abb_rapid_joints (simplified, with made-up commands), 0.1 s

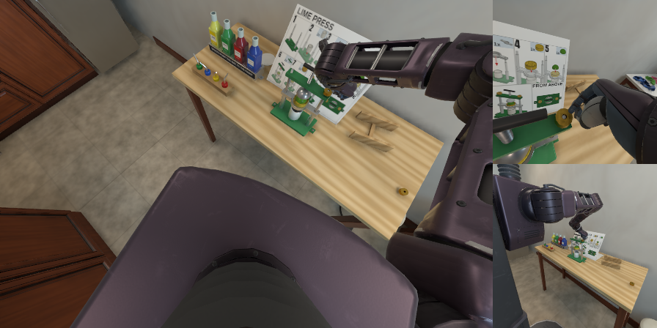R joints 98 11 -124 86 -117 77 -31, 590 -58 233, 25 14 -96, 50 -87 1, 0, tips 8 48 95, 16 43 103, 5 39 53, -9 36 46, -19 35 42. Torso joints 809. Base. Camera 98 16 682, 28 15 -95, 45 -89 -1
MoveAbsJ [98.4,11.2,-123.9,85.7,-117.0,77.4,-30.6], v10, fine, tool0;
g_MoveTo 0.0;
Set_thumb [7.8,48.4,94.9];
Set_index [15.6,43.5,102.6];
Set_middle [5.3,38.8,52.7];
Set_ring [-8.8,36.3,46.2];
Set_little [-18.6,35.4,42.3];
Set_torso [809.3];
Set_base [0.0,0.0,0.0];

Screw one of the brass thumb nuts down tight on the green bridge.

MoveAbsJ [100.3,9.4,-124.3,85.3,-114.7,76.6,-30.6], v200, fine, tool0;
g_MoveTo 16.8;
Set_thumb [6.8,14.4,103.9];
Set_index [16.6,65.5,106.6];
Set_middle [5.3,37.0,59.3];
Set_ring [-8.8,33.3,55.3];
Set_little [-17.6,33.4,47.2];
Set_base [0.1,0.0,0.1];
